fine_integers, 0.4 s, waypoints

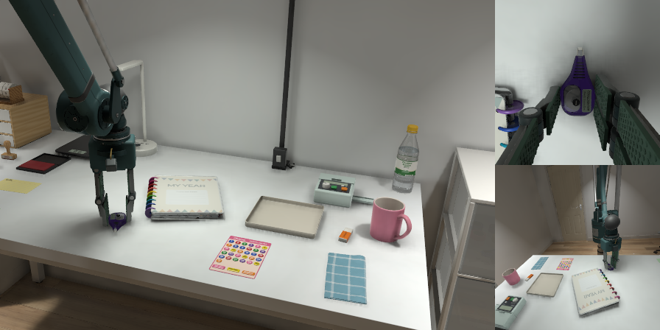R 581 636 30, 0 0 -100, -95 31 0, 45. Camera 320 -523 653, 45 81 -38, 88 -47 4
58052,63593,2995,18399,-25423,-2,4548

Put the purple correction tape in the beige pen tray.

62387,62042,8406,18389,-25418,-2,4173
